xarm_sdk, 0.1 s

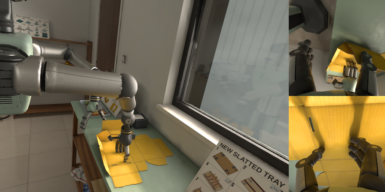R 556 -61 20, 1 1 -100, 11 99 1, 63, tips 0 -42 145, 23 42 147, 0 39 147, -23 41 146. L 445 153 114, -2 -27 -96, 99 12 -6, 126, tips 0 76 145, 23 -74 146, 0 -74 147, -23 -74 147. Base. Camera 145 -817 669, 52 80 -31, 85 -50 15
right.set_servo_cartesian([555.8, -61.4, 20.2, 179.5, 0.3, 173.9])
right.set_gripper_position(427)
right.move_thumb(0.0, -42.1, 144.9)
right.move_index(23.0, 42.1, 146.6)
right.move_middle(0.0, 39.0, 146.6)
right.move_ring(-23.0, 40.8, 146.5)
left.set_servo_cartesian([445.0, 153.0, 114.4, -176.7, 15.1, 97.5])
left.set_gripper_position(850)
left.move_thumb(0.0, 75.9, 144.9)
left.move_index(23.0, -74.1, 146.4)
left.move_middle(0.0, -74.3, 146.6)
left.move_ring(-23.0, -74.0, 146.7)
base.move(0.0, 0.0, 0.0)

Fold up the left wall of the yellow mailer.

right.set_servo_cartesian([551.8, -63.5, 0.6, 180.0, 0.5, 174.7])
right.set_gripper_position(482)
right.move_thumb(0.0, -46.2, 146.0)
right.move_index(23.0, 50.6, 148.5)
right.move_middle(0.0, 43.5, 147.6)
right.move_ring(-23.0, 40.6, 146.5)
left.set_servo_cartesian([439.6, 110.9, 100.4, -177.3, 10.3, 97.1])
left.set_gripper_position(848)
left.move_thumb(0.0, 75.6, 145.3)
left.move_index(23.0, -74.0, 147.0)
left.move_middle(0.0, -73.6, 147.1)
left.move_ring(-23.0, -73.9, 146.8)
